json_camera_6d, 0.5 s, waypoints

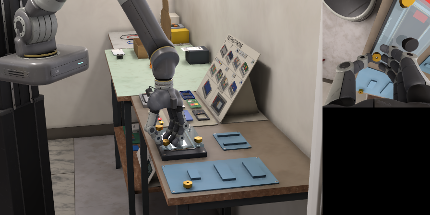R 14 101 1766, 3 95 32, 86 -18 48, 23, tips 0 -23 176, 30 18 177, 0 23 179, -30 18 177. Camera 1523, -2 -95 -32
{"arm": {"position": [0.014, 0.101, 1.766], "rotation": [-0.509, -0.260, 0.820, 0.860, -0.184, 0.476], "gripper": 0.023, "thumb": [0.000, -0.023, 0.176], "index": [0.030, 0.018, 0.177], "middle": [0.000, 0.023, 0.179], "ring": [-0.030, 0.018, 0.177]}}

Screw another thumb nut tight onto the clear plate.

{"arm": {"position": [0.014, 0.101, 1.766], "rotation": [-0.430, -0.275, 0.860, 0.902, -0.159, 0.400], "gripper": 0.026, "thumb": [0.000, -0.025, 0.176], "index": [0.030, 0.020, 0.177], "middle": [0.000, 0.025, 0.179], "ring": [-0.030, 0.021, 0.177]}}
